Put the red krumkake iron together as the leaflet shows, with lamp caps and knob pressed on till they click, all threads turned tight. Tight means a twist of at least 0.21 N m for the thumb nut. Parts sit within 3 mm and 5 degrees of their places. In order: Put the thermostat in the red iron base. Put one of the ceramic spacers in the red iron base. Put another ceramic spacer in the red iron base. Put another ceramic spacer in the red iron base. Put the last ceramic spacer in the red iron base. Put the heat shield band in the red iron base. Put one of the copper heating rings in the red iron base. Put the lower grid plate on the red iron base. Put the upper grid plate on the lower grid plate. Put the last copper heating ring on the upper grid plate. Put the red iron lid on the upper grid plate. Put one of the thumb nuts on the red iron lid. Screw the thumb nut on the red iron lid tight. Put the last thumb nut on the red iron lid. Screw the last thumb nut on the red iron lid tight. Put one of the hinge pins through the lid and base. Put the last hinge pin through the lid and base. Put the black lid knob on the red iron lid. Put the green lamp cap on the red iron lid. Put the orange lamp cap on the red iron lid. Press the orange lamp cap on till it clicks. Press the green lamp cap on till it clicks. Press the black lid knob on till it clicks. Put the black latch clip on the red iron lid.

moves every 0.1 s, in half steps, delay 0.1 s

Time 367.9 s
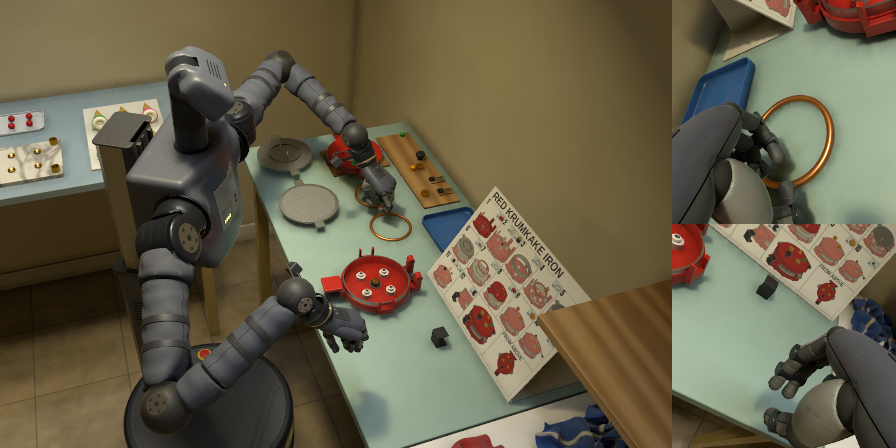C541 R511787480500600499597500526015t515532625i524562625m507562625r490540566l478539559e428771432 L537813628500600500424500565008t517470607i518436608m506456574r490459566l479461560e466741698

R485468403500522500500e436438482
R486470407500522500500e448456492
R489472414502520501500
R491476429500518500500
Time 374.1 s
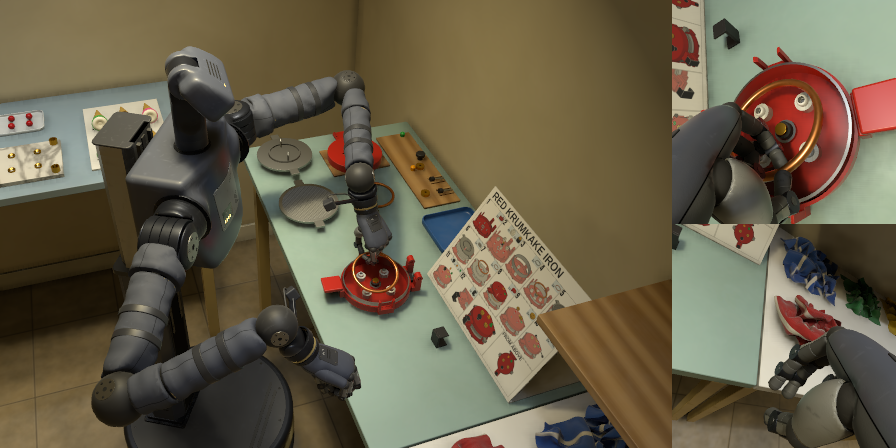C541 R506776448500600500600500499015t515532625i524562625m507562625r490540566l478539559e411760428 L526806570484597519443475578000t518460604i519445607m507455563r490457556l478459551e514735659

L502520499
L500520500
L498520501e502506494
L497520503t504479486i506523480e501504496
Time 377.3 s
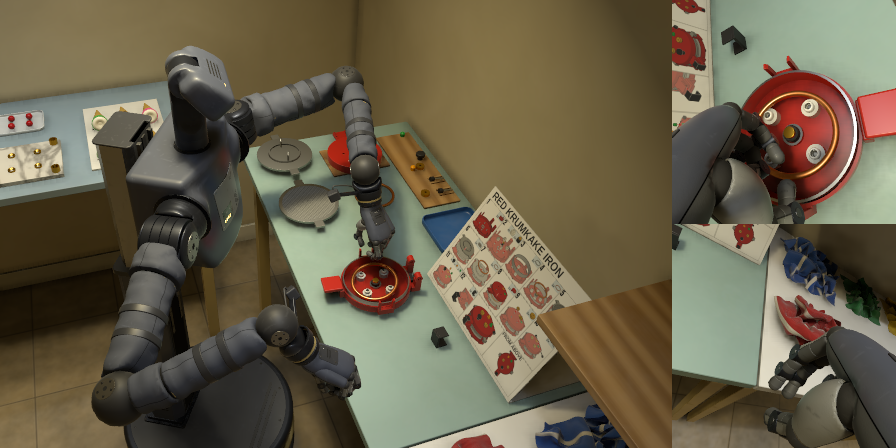C541 R506776448500600500600500499015t515532625i524562625m507562625r490540566l478539559e411759429 L526799570481597517443475578007t518469606i518436608m507457574r490459566l479461559e513731660

L502494501
hold
L500500500
Li500500501
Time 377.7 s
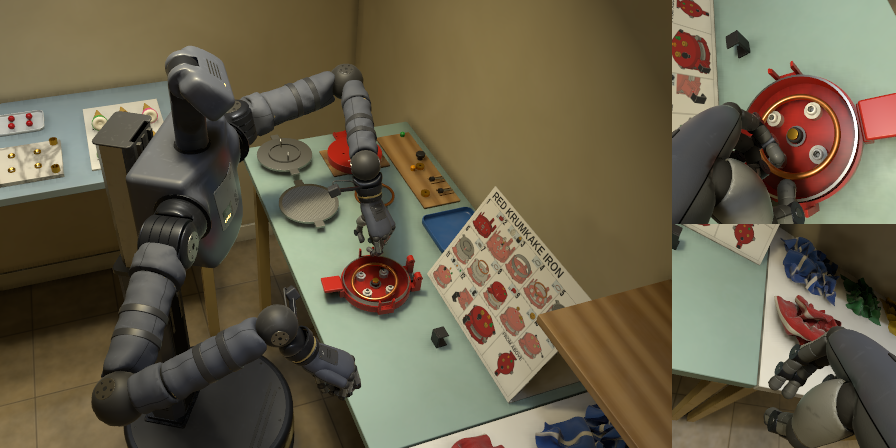C541 R506776448499600500600501499015t515532625i524562625m507562625r490540566l478539559e411760429 L527797570481597517443475578007t518469606i518436608m507457574r490459566l479461559e512730660

Lt512494503i499493505m499500505r500501501
Lt535478500i497470511m498489532r500500517l500501506
Lt545461489i504436500m495446551r497473548l496493530
Lt536448475i506435488m497401529r493421546l488459544
Lt509447467i508456482m500402495r493402516l479423523
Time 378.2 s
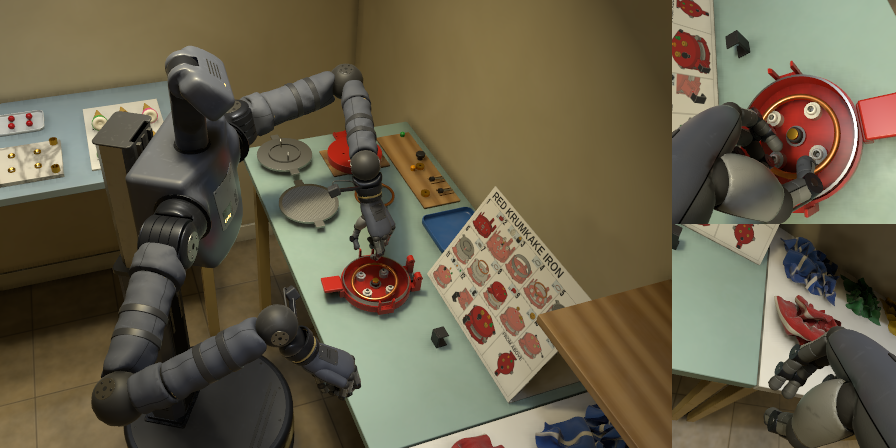C541 R506776448499600500600501499015t515532625i524562625m507562625r490540566l478539559e411759429 L526797570481597517443475578011t550451608i515405619m505446607r490459587l480461569e512730660

Lt492461473i507483489r496425488l484425497
Lt489479484i505494495m502487491l494463490
Lt495496498i499508508m500507506r500491493l500491493
Lt498515510i492537523m499548521r501519512l500505504
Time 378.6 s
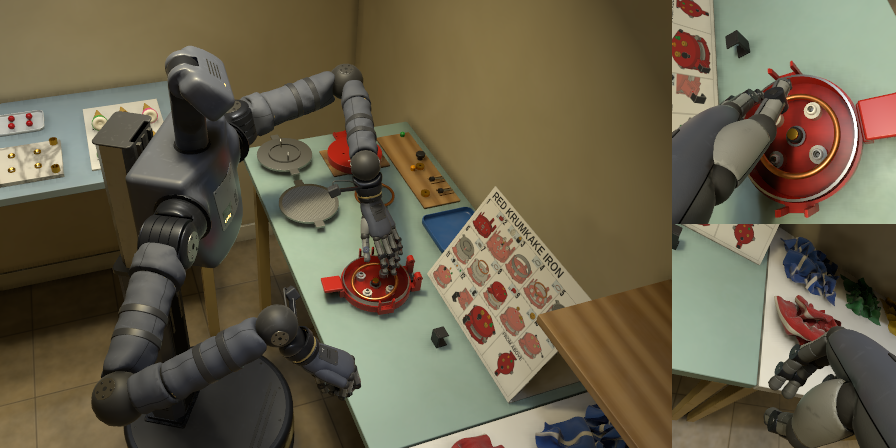C541 R506776448499600500600501499015t515532625i524562625m507562625r490540566l478539559e411759429 L526797570481597517443475578027t559398573i525361601m504350605r483362604l459383591e512730660

Lt490530516i491571526m500589500r503567514l506535511
Lt477542510i495578514m502590467r506595482l515570494
Lt468544497m503557453r506574454l516569467
Lt476531494i501524497r504534450l506541460
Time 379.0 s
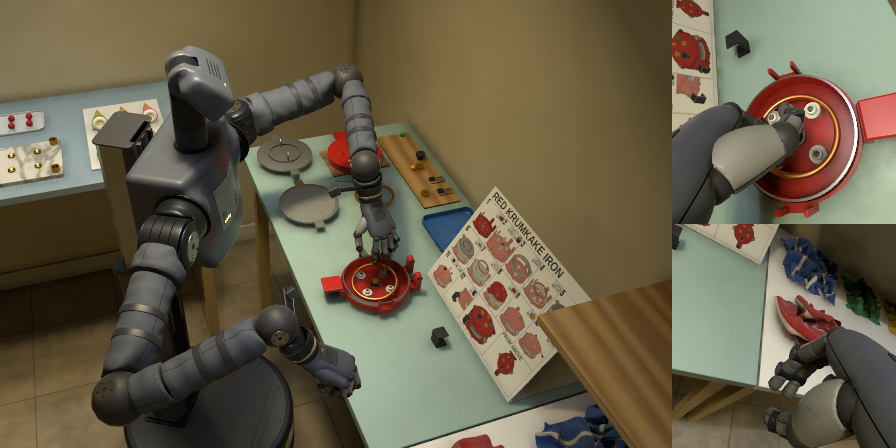C541 R506776448499600500600501499015t515532625i524562625m507562625r490540566l478539559e411759429 L526797570481597517443475578000t547423588i516424629m504438611r486426616l471421603e512730660

Lt485519497i500505499
Lt494507498i500502500m500501494l504500492
Li500502499l502500495
L506502500495498496500t498501498i500505499
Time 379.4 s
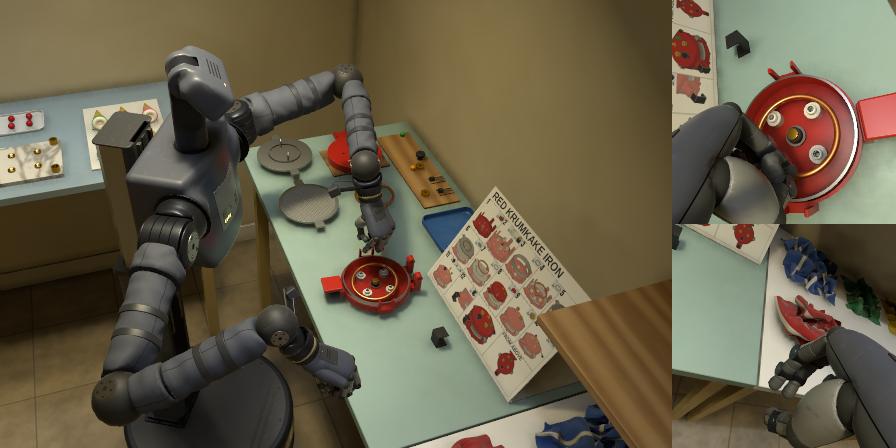C541 R506776448499600500600501499015t515532625i524562625m507562625r490540566l478539559e411759429 L526797570481597517443475578000t523455583i517448626m506456578r490460567l477462564e512730660

L512504501490498491500
L514506502484498489500i501504499m500500499
L514508502482496489500i500502500
L516506502482496489500i500500501
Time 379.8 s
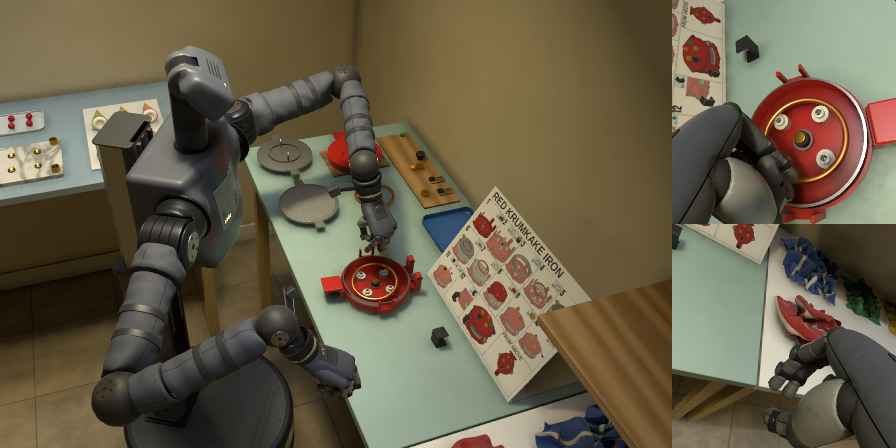C541 R506776448499600500600501499015t515532625i524562625m507562625r490540566l478539559e411759429 L529798570486598510441483579000t521456581i517452624m506457575r490460566l478462560e511732663

L516506502483496487500l500499500
L516508500483496487500
L516508500484498489500i500501500
L516508500482498489500i500502500
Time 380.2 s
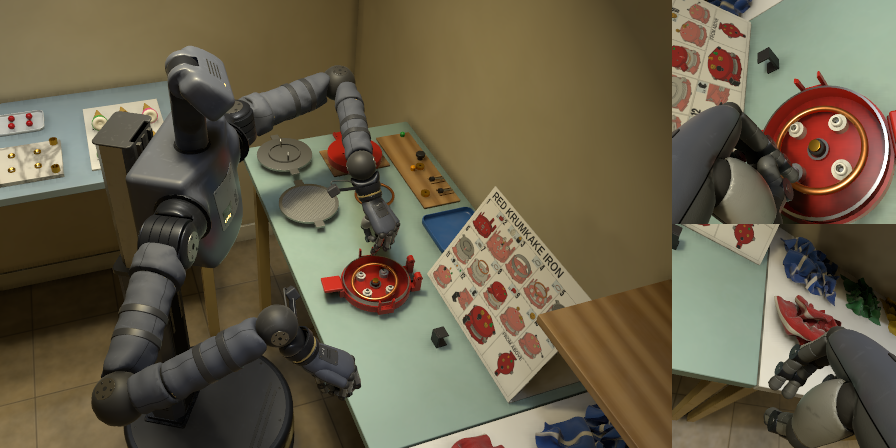C541 R506776448499600500600501499015t515532625i524562625m507562625r490540566l478539559e411759429 L533799570495600497438499578000t521456581i517452624m506457574r490460566l478461560e507737669

L516508502483496487500
L516508502482496489500i500499500
L516508500482496489500
L516508500483496487500
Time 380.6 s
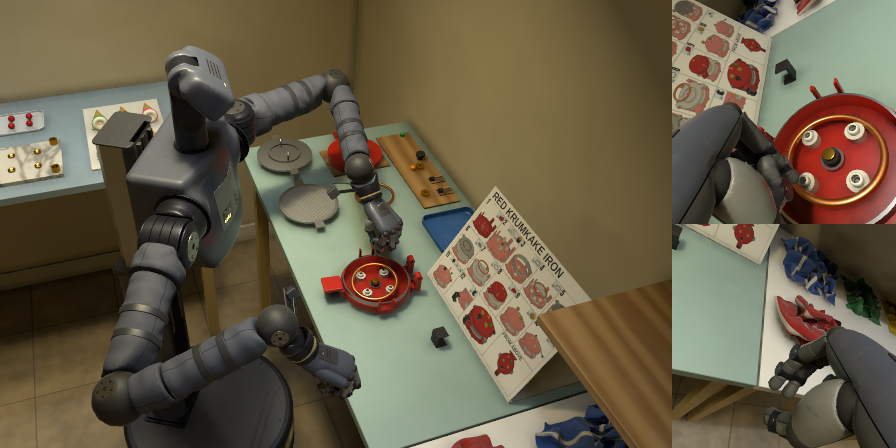C541 R506776448499600500600501499015t515532625i524562625m507562625r490540566l478539559e411759429 L537801570504598483437516576000t521456581i517453624m506457574r490460566l478461560e503743674

L516510500485496487500
L516514502484496489500
L514518502486498490500
L508524502491498493500
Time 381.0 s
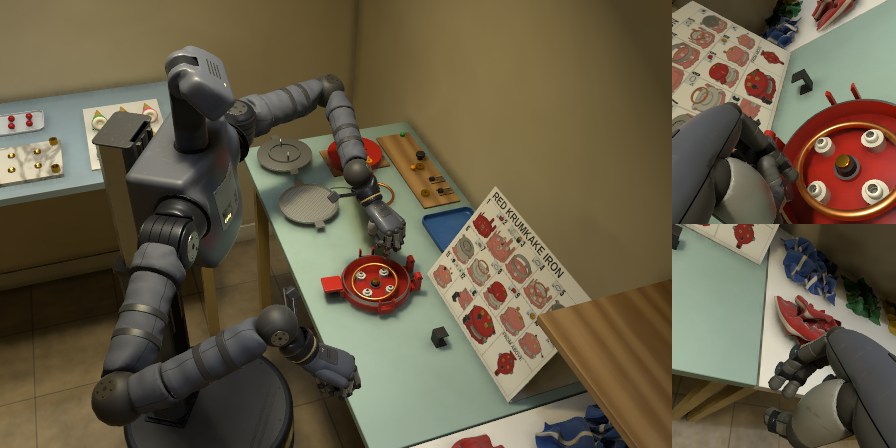C541 R506776448499600500600501499015t515532625i524562625m507562625r490540566l478539559e411759429 L540803569512596473436528572000t521456581i517452624m506457574r490460566l478461560e500748676

L504526501
L500518500498500499500
hold
hold
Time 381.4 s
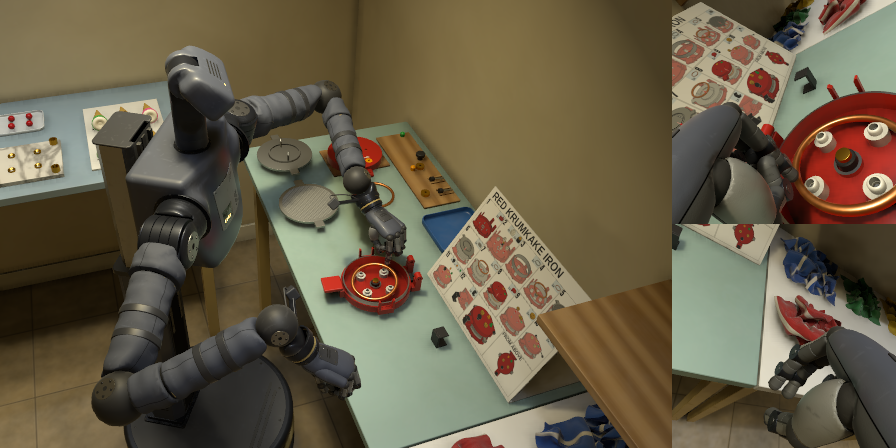C541 R506776448499600500600501499015t515532625i524562625m507562625r490540566l478539559e411759429 L542808569515594469437533570000t521456581i517452624m506457574r490460566l478461560e499753677

L500500500
hold
L500504500
L500508500
L500508500
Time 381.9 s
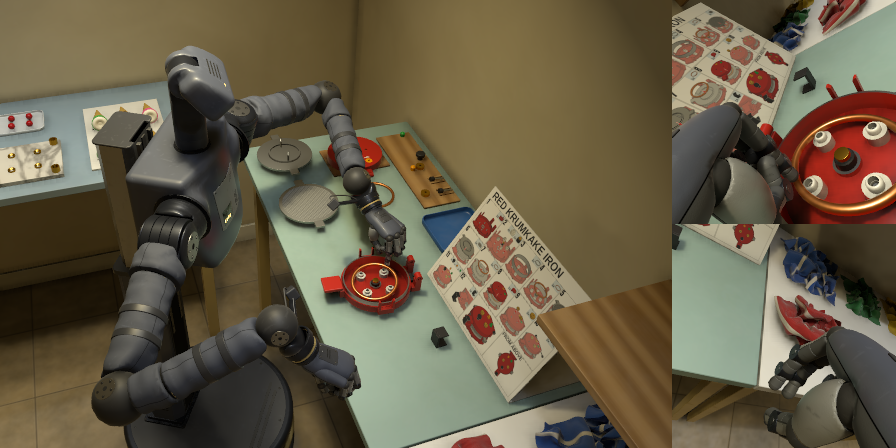C541 R506776448499600500600501499015t515532625i524562625m507562625r490540566l478539559e411759429 L542808569515594469437533570000t521456581i517452624m506457574r490460566l478461560e499753677

L500506500
L501506502
L501506502i499497501
L501506502
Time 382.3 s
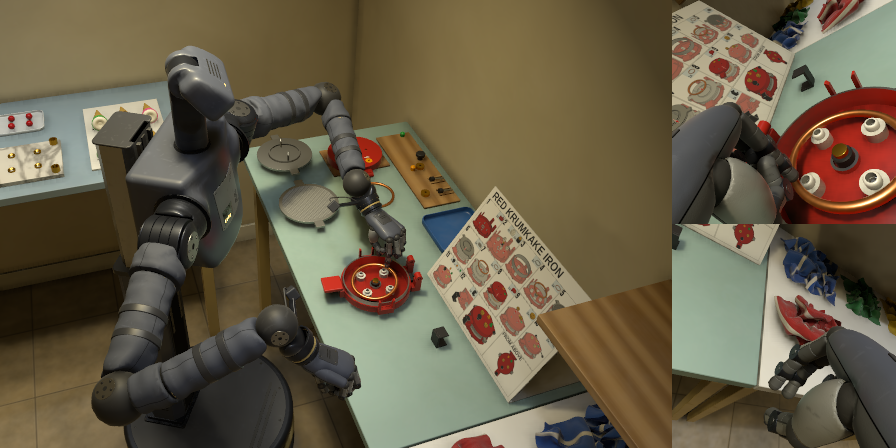C541 R506776448500600500600500499015t515532625i524562625m507562625r490540566l478539559e411759429 L542809569515594469437533570000t521456581i517452624m506457574r490460566l478461560e498754677

L501508502
L504510501
L504510501
L502500501500500500500i500499501
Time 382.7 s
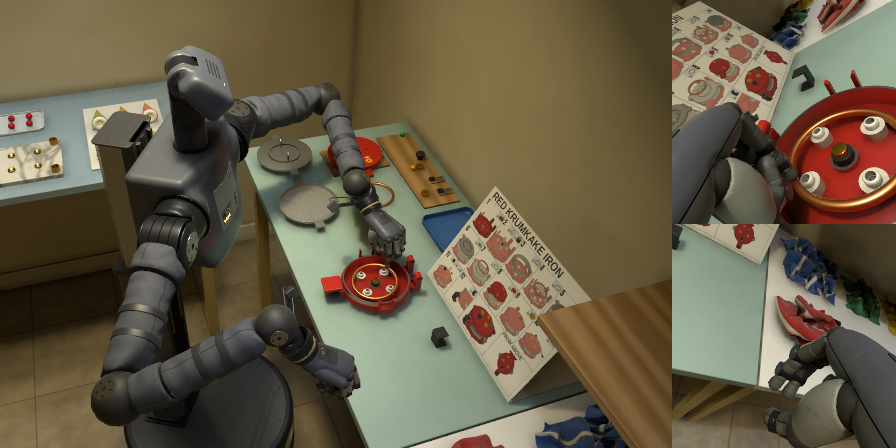C541 R506776448500600500600500499015t515532625i524562625m507562625r490540566l478539559e411759429 L542810569515594469437534570000t521456581i517451625m506457574r490460566l478461560e498754677

hold
Li500501500
Li500503499
L498500499i500503499
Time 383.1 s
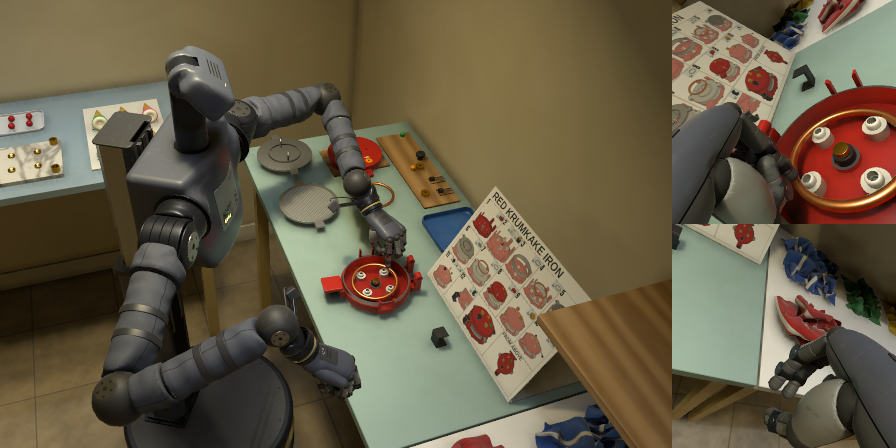C541 R506776448499600500600501499015t515532625i524562625m507562625r490540566l478539559e411760429 L542810569515594469437534570000t521456581i517451625m506457574r490460566l478461560e498754677

hold
hold
L500496500
L500490500
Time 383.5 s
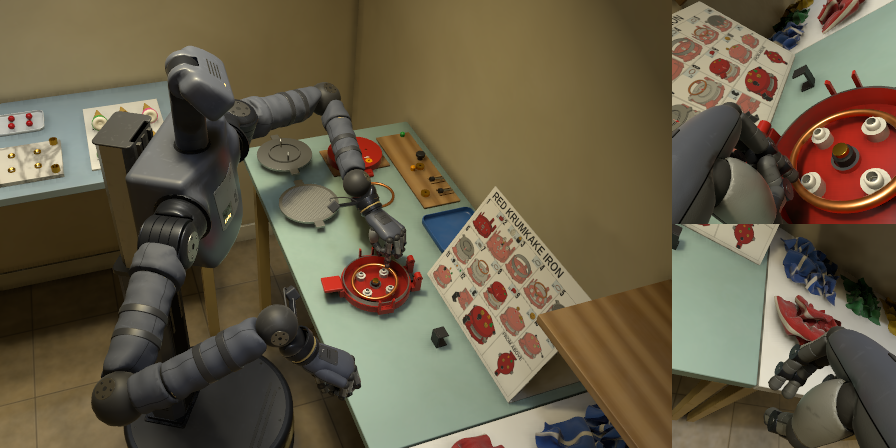C541 R506776448499600500600501499015t515532625i524562625m507562625r490540566l478539559e411759429 L542809569515594469437534570000t521456581i517452624m506457574r490460566l478461560e498754677

L504488495
L508490488i500499500
L512496478
L514500471
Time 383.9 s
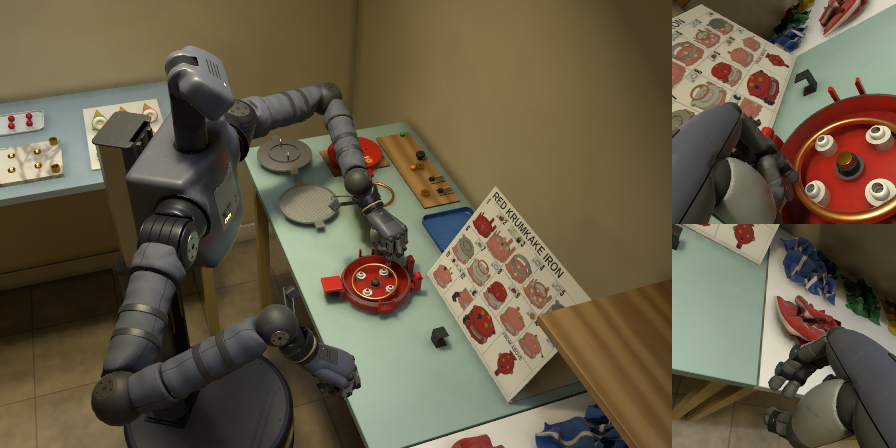C541 R506776448500600500600500499015t515532625i524562625m507562625r490540566l478539559e411759429 L543807568515594469437534570000t521456581i517453624m506457574r490460566l478461560e499753676

L514502471i500500501
L513504477
L508506488
L503508497
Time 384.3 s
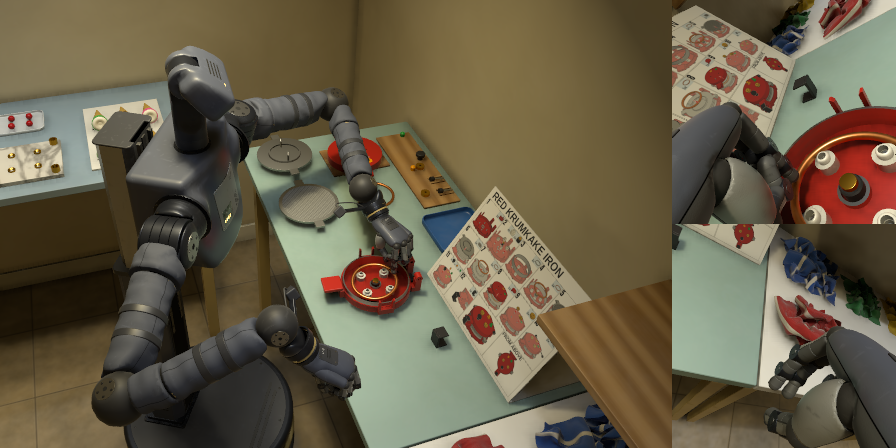C541 R506776448499600500600501499015t515532625i524562625m507562625r490540566l478539559e411759429 L546808562515594469437533570000t521456581i518453624m506457574r490460566l478461560e504755671

L500508500i500499500
L498506499
L500506500
L500504500
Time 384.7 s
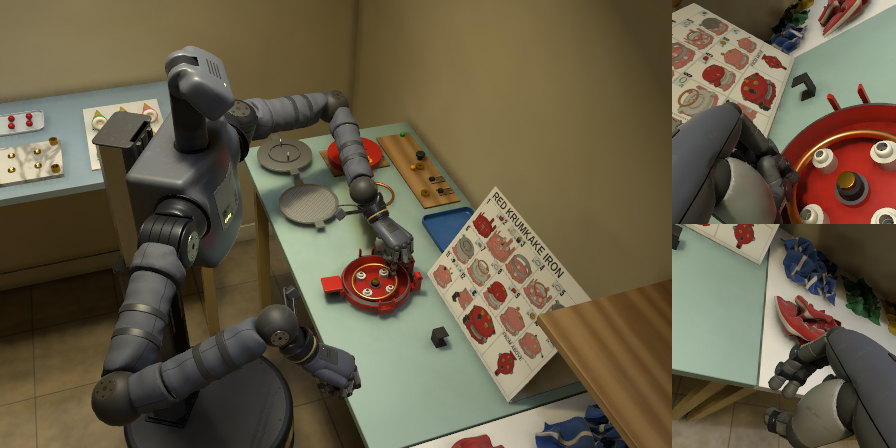C541 R506776448499600500600501499015t515532625i524562625m507562625r490540566l478539559e411759429 L546810562515594469437533570000t521456581i518454624m506457574r490460566l478461560e504756670

L500504500
hold
L500504500
Li499497501
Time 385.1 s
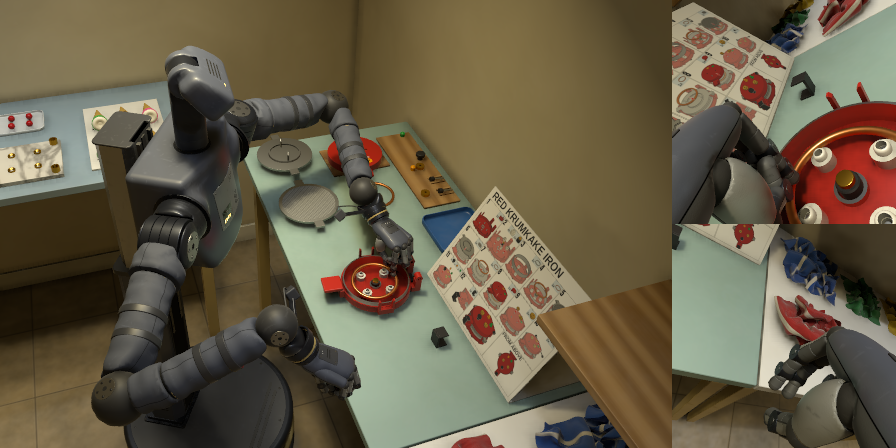C541 R506776448499600500600501499015t515532625i524562625m507562625r490540566l478539559e411759429 L546810562515594469437534570000t521456581i518454624m506457574r490460566l478461560e504756670

hold
Li499497501
Li499497501
Li499497501
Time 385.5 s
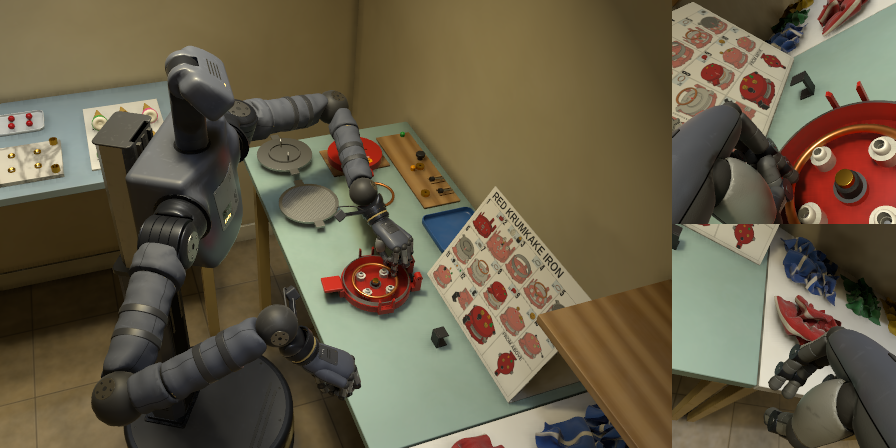C541 R506776448499600500600501499015t515532625i524562625m507562625r490540566l478539559e411759429 L546810562515594469437534570000t521456581i517453624m506457574r490460566l478461560e504756670

hold
hold
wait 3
Li500501500
L502502501
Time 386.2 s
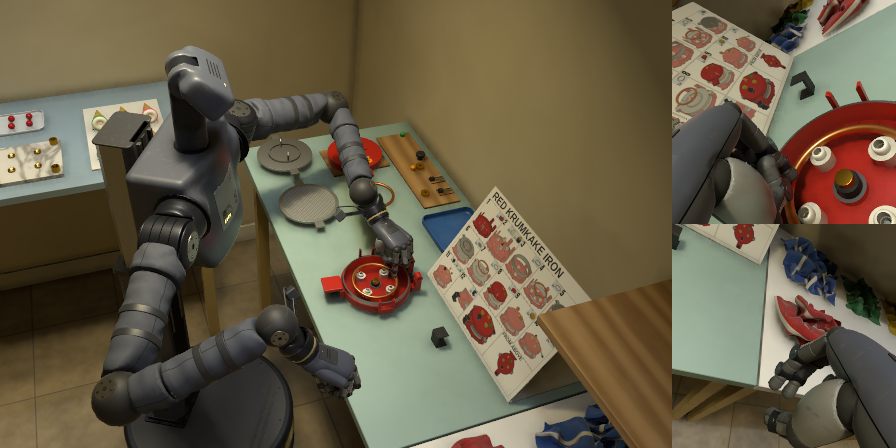C541 R506776448499600500600501499015t515532625i524562625m507562625r490540566l478539559e411759429 L546810562515594469437534570000t521456581i517451625m506457574r490460566l478461560e504757670

hold
L501502502
hold
L503502503i500501500
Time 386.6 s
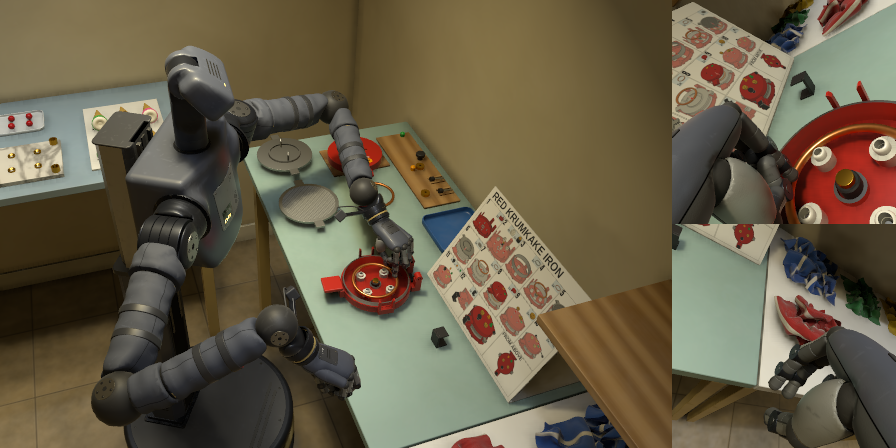C541 R506776448500600500600500499015t515532625i524562625m507562625r490540566l478539559e411759429 L546811562515594469437534570000t521456581i517451625m506457574r490460566l478461560e504757670

hold
L502500501
hold
hold
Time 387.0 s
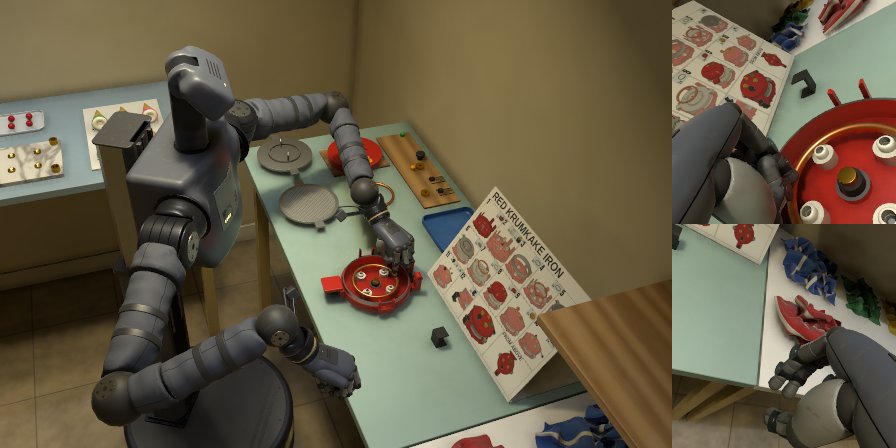C541 R506776448499600500600501499015t515532625i524562625m507562625r490540566l478539559e411759429 L547811562515594469437534570000t521456581i517453624m506457574r490460566l478461560e504756670

hold
hold
L502500501
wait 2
Li500498500
hold
L500498500
L500496500
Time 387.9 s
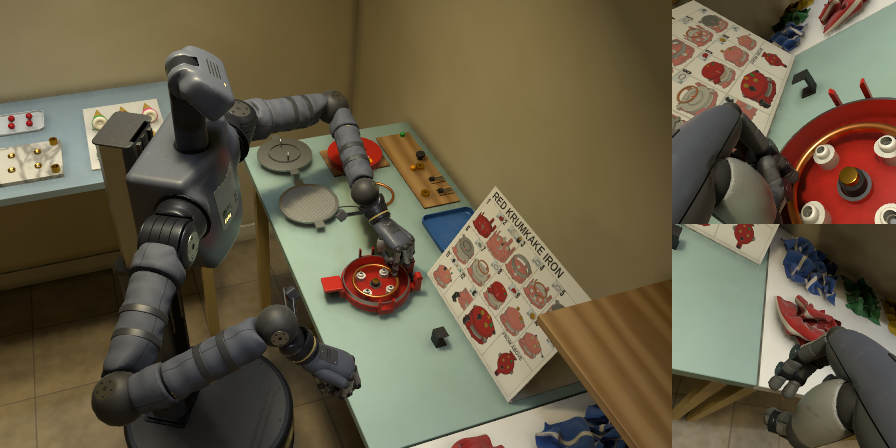C541 R506776448499600500600501499015t515532625i524562625m507562625r490540566l478539559e411759429 L547811562515594469437534570000t521456581i518454624m506457574r490460566l478461560e504756670

L500494500i499498501
L498492499
L496486499
L494478500
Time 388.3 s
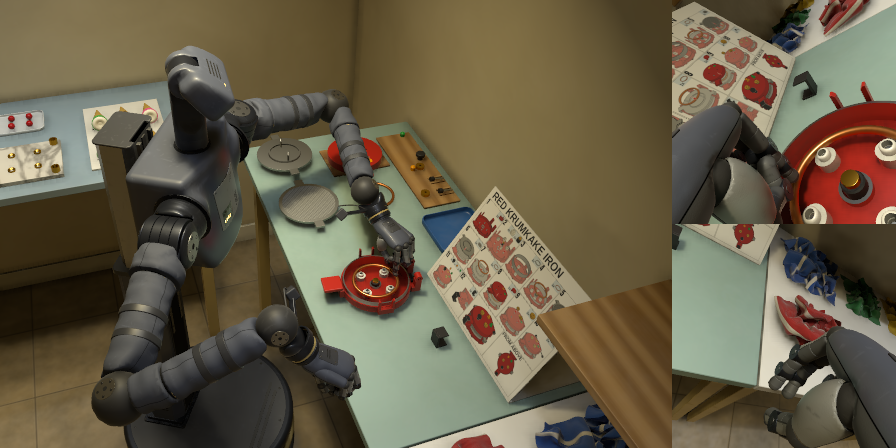C541 R506776448499600500600501499015t515532625i524562625m507562625r490540566l478539559e411759429 L547809562515594469437533570000t521456581i517452625m506457574r490460566l478461560e504755671

L487470503
L479468507
L472468513
L467470516e483480524
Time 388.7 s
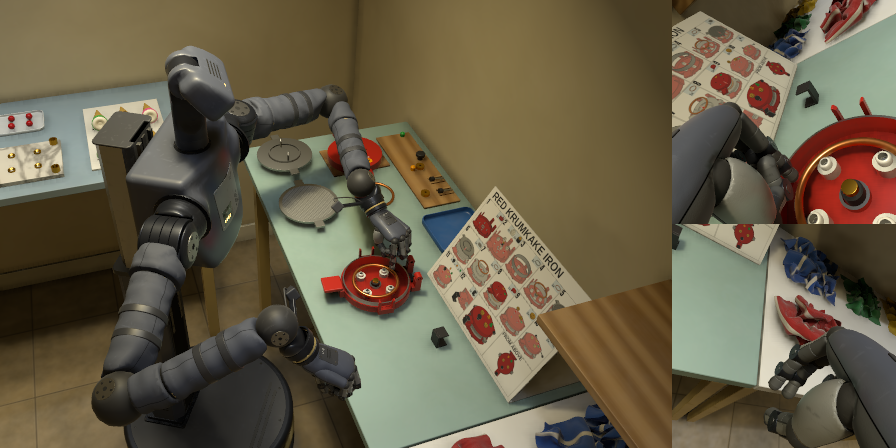C541 R506776448499600500600501499015t515532625i524562625m507562625r490540566l478539559e411759429 L542802563515594469437534570000t521456581i517452625m506457574r490460566l478461560e502752673

L469476516e483482522
L473482513e487484515
L485492508e491496510
Le497498503
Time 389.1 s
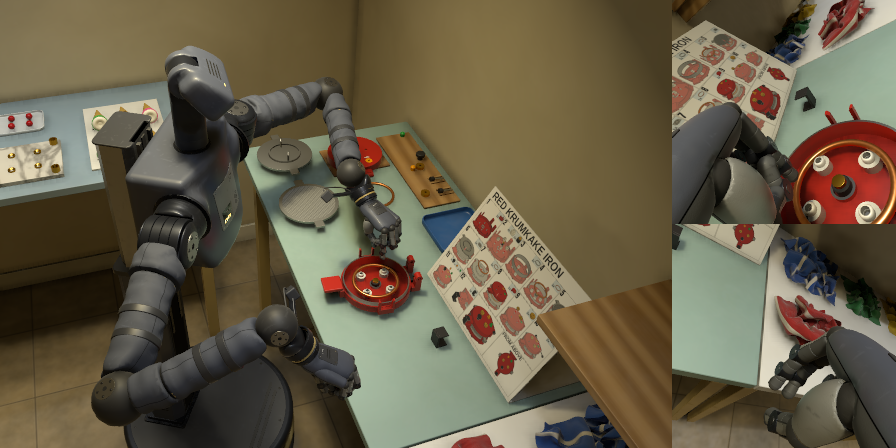C541 R506776448499600500600501499015t515532625i524562625m507562625r490540566l478539559e411759429 L537798566516594469437534570000t521456581i517452625m506457574r490460566l478461560e499750677

L500500500
hold
L500498500
L500484500
L500468500
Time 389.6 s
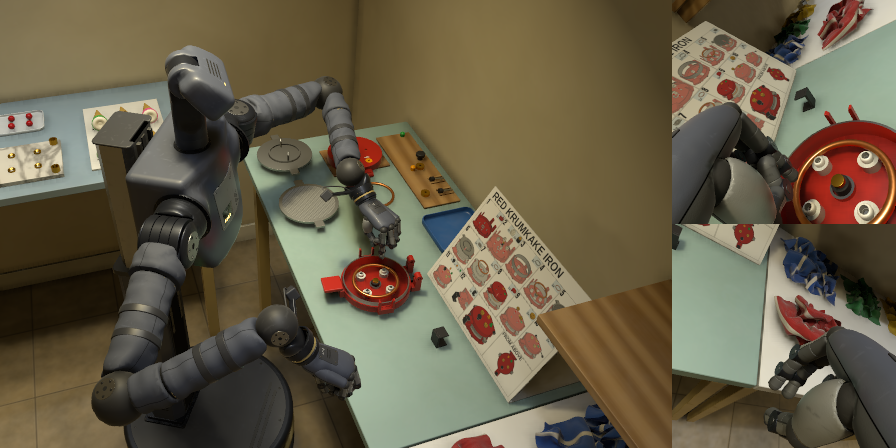C541 R506776448499600500600501499015t515532625i524562625m507562625r490540566l478539559e411759429 L537798566515594469437534570000t521456581i517452625m506457574r490460566l478461560e499749677

L500464500
L500470500
L500482500
hold
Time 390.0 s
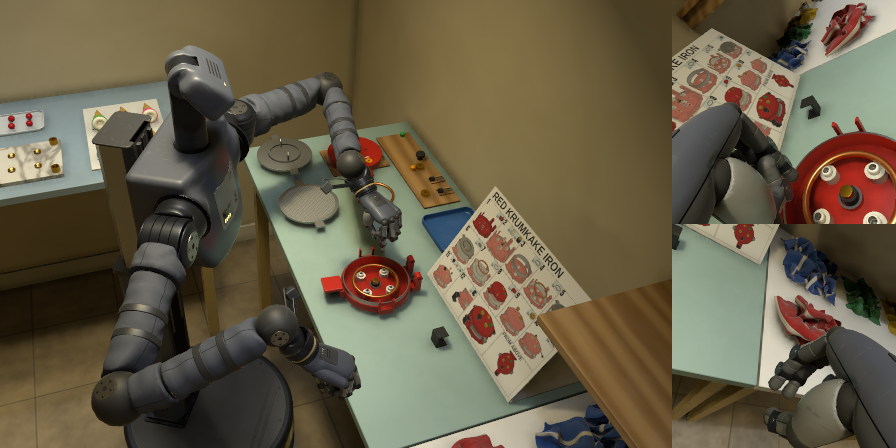C541 R506776448499600500600501499015t515532625i524562625m507562625r490540566l478539559e411759429 L537791566515594469437534570000t521456581i517452625m506457574r490460566l478461560e499745677

hold
hold
E492503
E470509
E445517
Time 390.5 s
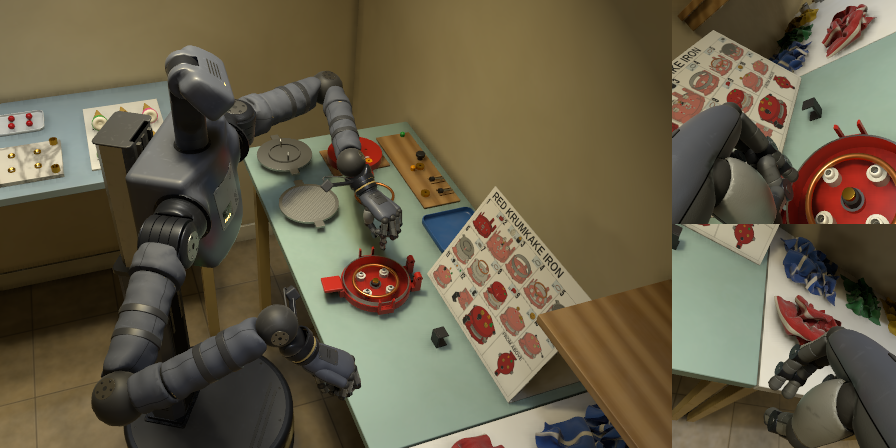C541 R506776448499600500600501499015t515532625i524562625m507562625r490540566l478539559e411759429 L537791566515594469437534570000t521456581i517452625m506457574r490460566l478461560e499745677

E432520
E442518
hold
hold
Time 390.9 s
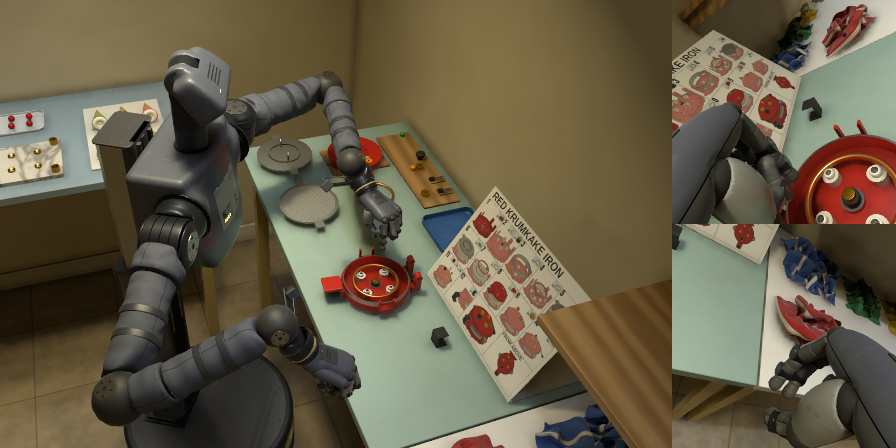C541 R506776448499600500600501499015t515532625i524562625m507562625r490540566l478539559e411759429 L537791566515594469437534570000t521456581i517452625m506457574r490460566l478461560e499745677

hold
hold
hold
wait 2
B496500505
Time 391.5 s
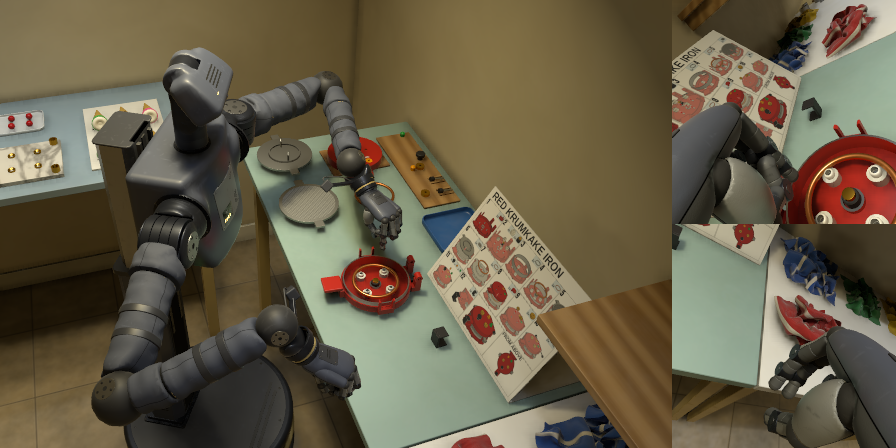C541 R506776448499600500600501499015t515532625i524562625m507562625r490540566l478539559e411759429 L537791566515594469437534570000t521456581i517452625m506457574r490460566l478461560e499745677

B484500518
R498498502 L496498502 B468499537
R492494506 L490496506 B455498553
L488494508 B449497561
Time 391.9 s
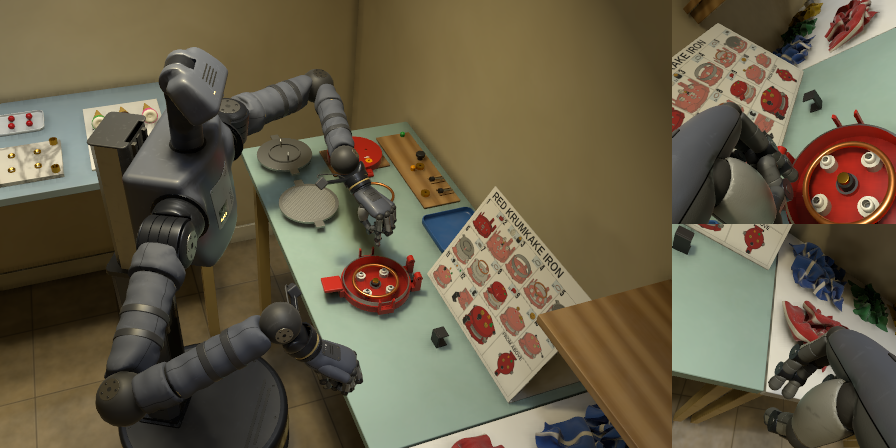C541 R507777456499600500600501506015t515532625i524562625m507562625r490540566l478539559e413759431 L529792576517594470432533566000t521456581i517452625m506457574r490460566l478461560e476745687

B449497559
L502500498 B455498551
B468499535
B485500518
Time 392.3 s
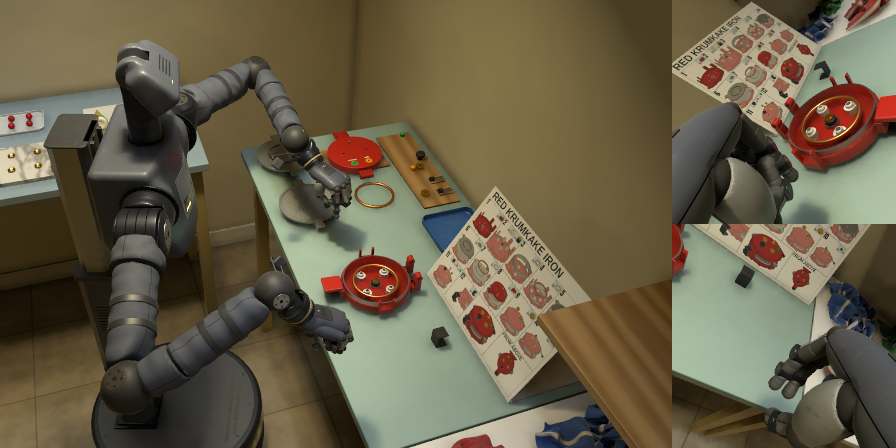C541 R502775474500600499598500521015t515532625i524562625m507562625r490540566l478539559e415759433 L506791597522594473423534554000t521456581i517452625m506457574r490460566l478461560e444745696

R507504497 L507504497 B497500510
B501500519
B501500537
R497498503 L497498503 B500500553
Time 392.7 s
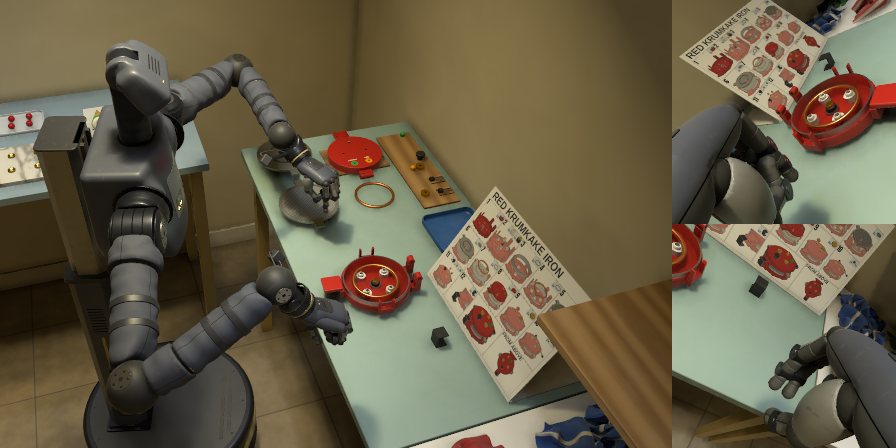C541 R504776480500600500596501526015t515532625i524562625m507562625r490540566l478539559e418759435 L501791602523594474420533550000t521456581i517452625m506457574r490460566l478461560e434746699

B500500563
R499498504 B500500568
R504500501 B500500569
B500500566
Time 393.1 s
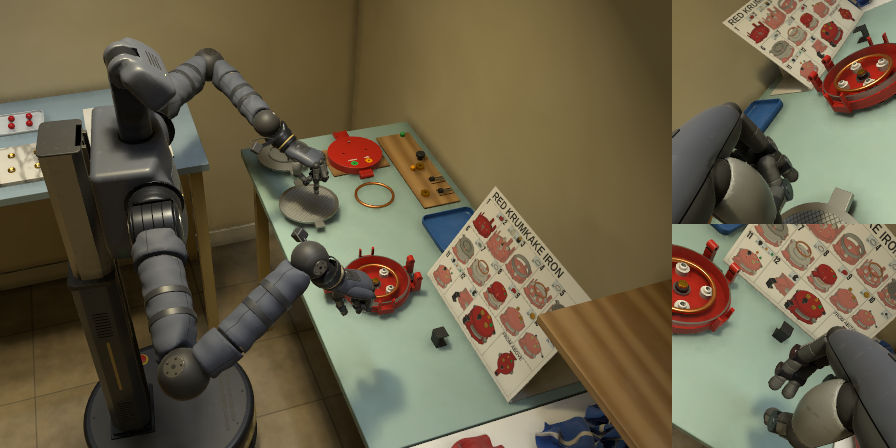C541 R519776507500600499589501545015t515532625i524562625m507562625r490540566l478539559e447759447 L492791626528594479412534533000t521456581i517452625m506457574r490460566l478461560e403745707

B500500558
L497498501 B500500546
B500500531
R499500497 B500500515
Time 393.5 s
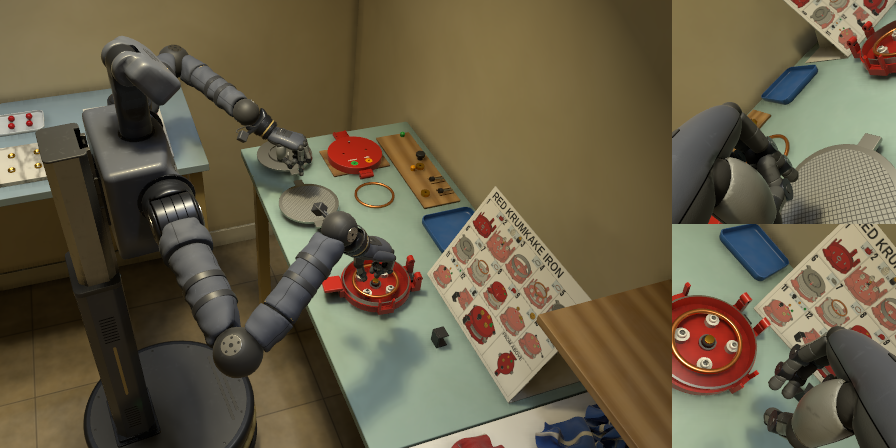C541 R527776528500600499581501558015t515532625i524562625m507562625r490540566l478539559e462758455 L482791642531594484408534519000t521456581i517452625m506457574r490460566l478461560e386745709

R499502494 L503500495
hold
hold
hold
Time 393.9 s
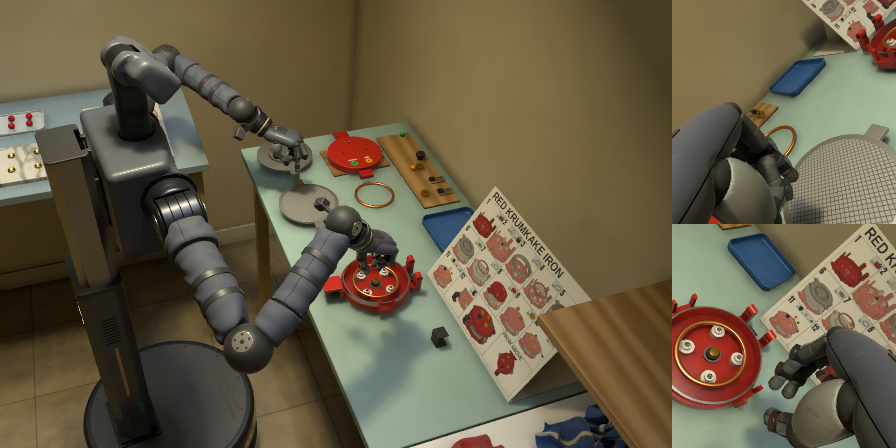C541 R528776531500600500580501560015t515532625i524562625m507562625r490540566l478539559e465760458 L480791644531594485407534517000t521456581i517452625m506457574r490460566l478461560e382746709

hold
Lt500500501i500499501
Lt500500512i499487503
Lt497514535i497467504
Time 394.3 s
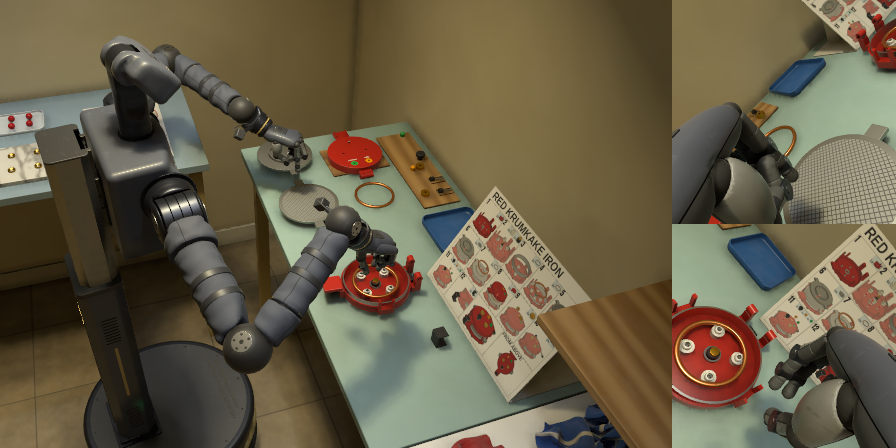C541 R528776531500600499580501560015t515532625i524562625m507562625r490540566l478539559e465760458 L480791644531594485407534517000t521456581i517451625m506457574r490460566l478461560e382746709

Lt495541542i498451500
Lt495553529i499454496l501500500
hold
Lt499522499
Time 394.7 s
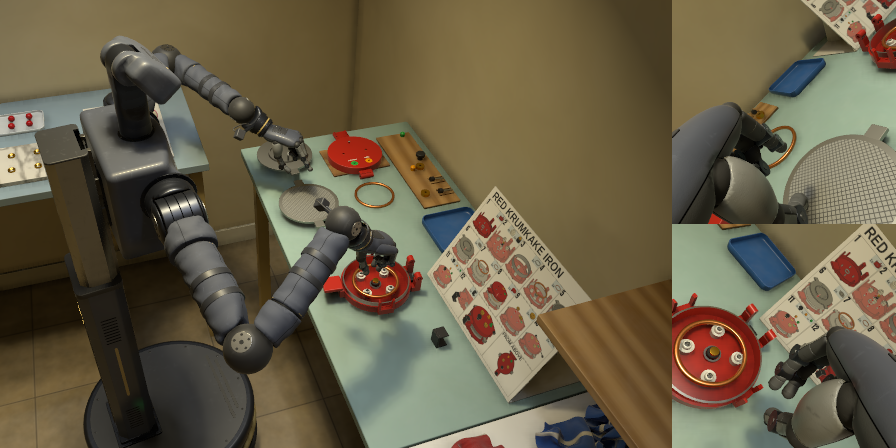C541 R528776531500600499580501560015t515532625i524562625m507562625r490540566l478539559e465760458 L480791644531594485407534517041t516489624i515409628m506457574r490460566l478461560e382745709

Lt500509499
Lt500504499
hold
hold
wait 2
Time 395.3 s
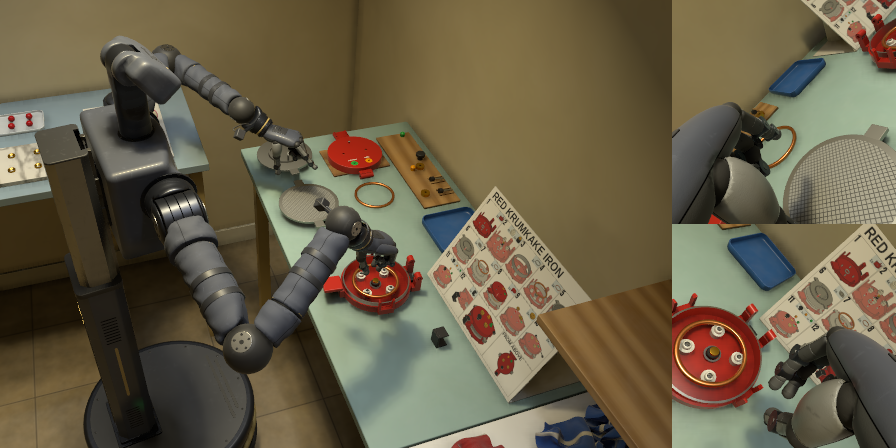C541 R528776531500600499580501560015t515532625i524562625m507562625r490540566l478539559e465760458 L480791644531594485407534517069t515512623i515399625m506457574r490460566l479461560e382745709

Rt500496501i500505502m499498499
Rt499484502i498519503m499487488
Rt500468501i497533501m499480469
Rt500462498i493536497m500487459
Rt501470496i493526495m500496465
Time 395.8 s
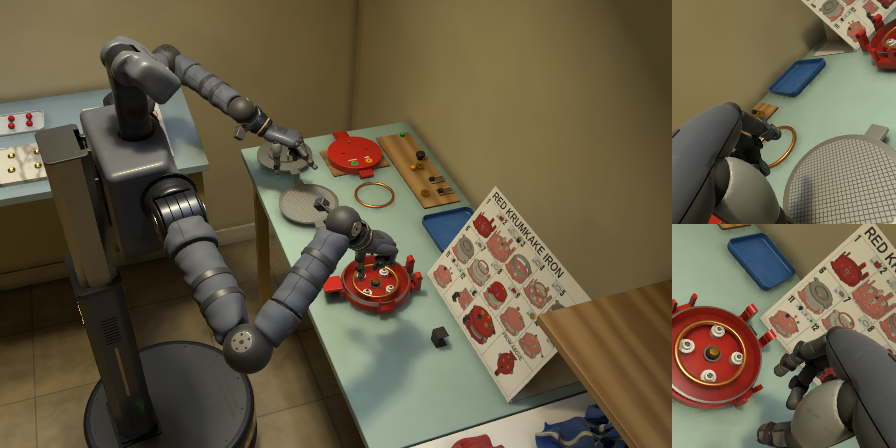C541 R528776531500600499580501560040t515511627i522587628m505545603r490540566l478539559e465760458 L480791644531594485407534517069t515512623i515399625m506457574r490460566l479461560e382745709

Rm501501480
hold
Ri499501500m501499497
hold
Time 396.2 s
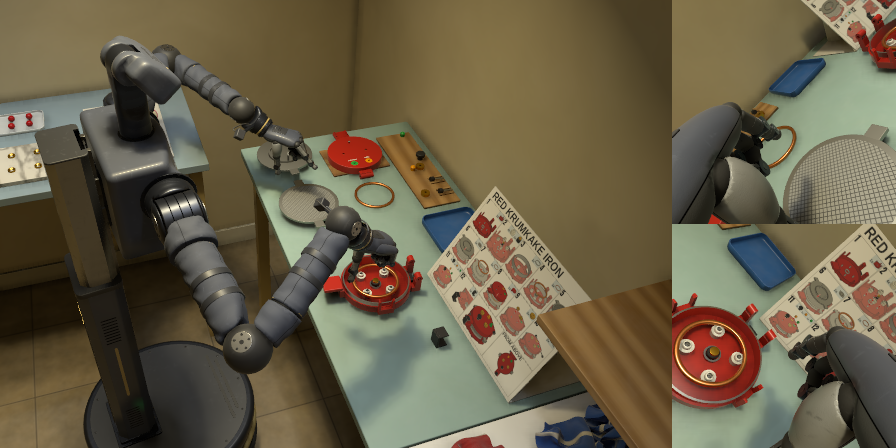C541 R528776531500600499580501560072t515488623i516606623m506544575r490540566l478539559e465760458 L480791644531594485407534517069t515512623i515399625m506457574r490460566l479461560e382745709

Rm500500499
hold
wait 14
R493506520502502501500t500510502i500496502 L500506507498494503500t500491501i500503500
R484514543503504502500t500518502i500488502 L500512517494488508500t500483501i500511500
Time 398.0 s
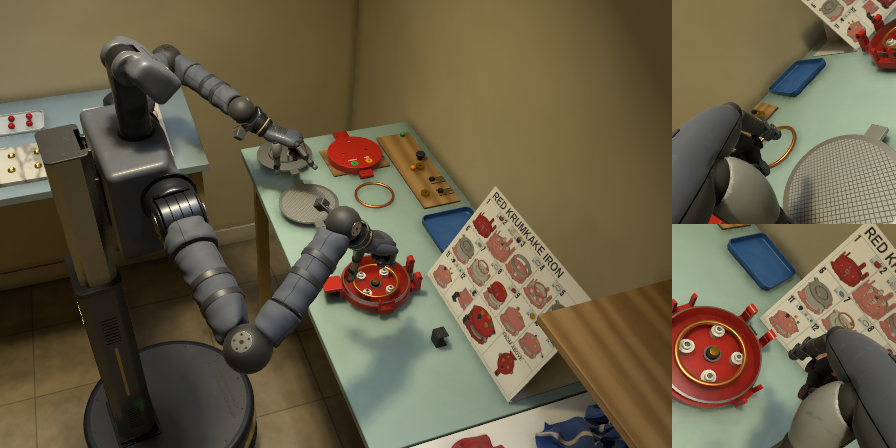C541 R528776531500600500580500560072t515488623i515606624m506544574r490540566l478539559e465759458 L480791644531594485407533517069t515512623i515399625m506457574r490460566l479461560e382746709

R475522566506508502500i500489501e522488511 L501516526492480514500t500484501
R470528582508510503500t500512500i500490500e537526531 L501520533491476516500t500487500
R468532593509510504500t500511500e547562554 L501524536490474517500t500486500i500508499
R468534595509510504500t500513500i500492499 L502526538489472519500t500486500i500512500
